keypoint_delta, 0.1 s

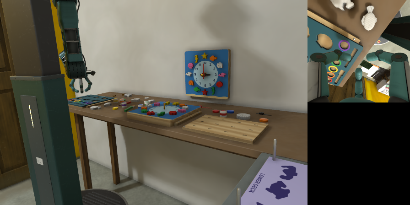R -466 226 1381, 0 100 0, -65 0 -76, 42, tips 0 -29 136, 25 15 137, -25 15 137. Base. Camera 325, -1 22 97, 100 6 0

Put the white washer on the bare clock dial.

R499500499497499496503499503t500500500i500500500m500500500 B535501546
